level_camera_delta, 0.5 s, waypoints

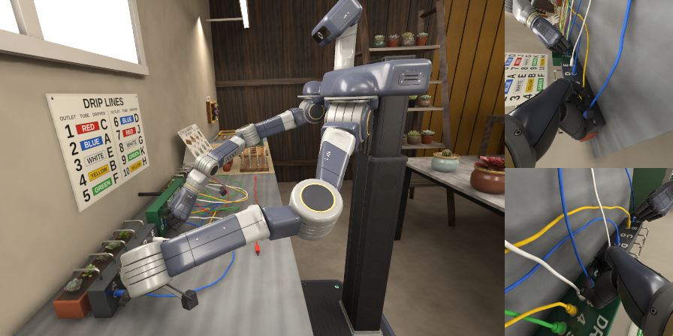R -298 423 735, -67 70 24, -2 31 -95, 0, tips 20 35 107, 20 53 108, 7 44 64, -9 41 58, -21 41 52. L -303 422 427, -67 74 1, -1 0 -100, 0, tips 20 -36 106, 21 -54 108, 7 -44 64, -10 -41 57, -21 -40 52. Base. Camera 458, -1 30 95, 100 4 0

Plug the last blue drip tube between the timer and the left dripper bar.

R499500502500500500500t499509495i501493495m500500501r499501499l500500500 L498501500500500500501t499488494i500512493m500499499r500497498l500499499 B499500501
